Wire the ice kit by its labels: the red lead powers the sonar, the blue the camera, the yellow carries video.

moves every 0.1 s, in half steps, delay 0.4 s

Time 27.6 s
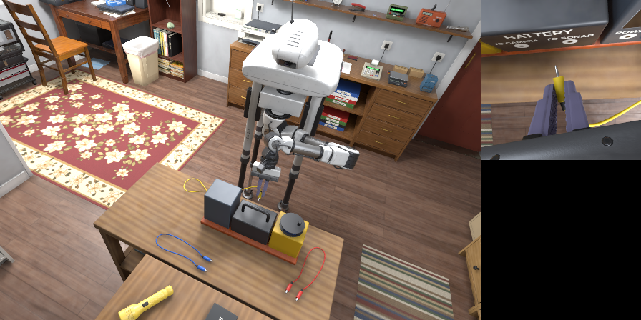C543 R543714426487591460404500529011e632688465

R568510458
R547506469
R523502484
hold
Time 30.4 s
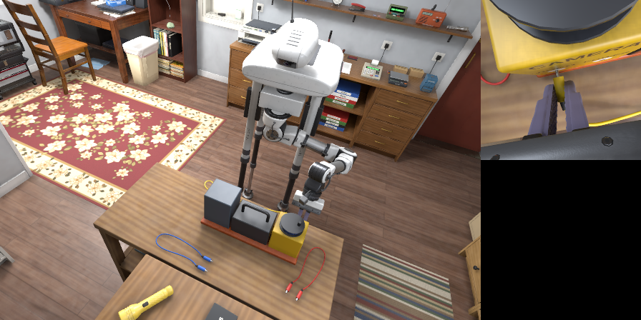C543 R579723399483591462409501541011e643706485

hold
R492500480495498503500
hold
hold
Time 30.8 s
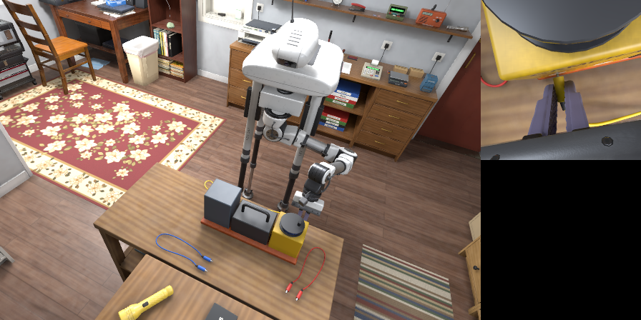C543 R578723398484592463409500541011e642705483

R496500493e498516501
R500500500e503516510
R501500502
hold
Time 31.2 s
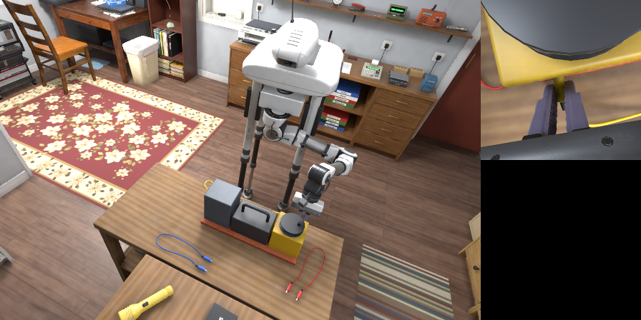C543 R578723397484592464409500541011e642705482

hold
R501500502500500500519
hold
hold
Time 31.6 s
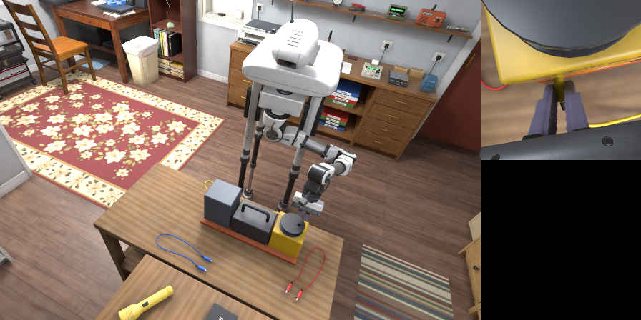C543 R578723397483591461409500541011e642706483

hold
hold
hold
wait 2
R501482506
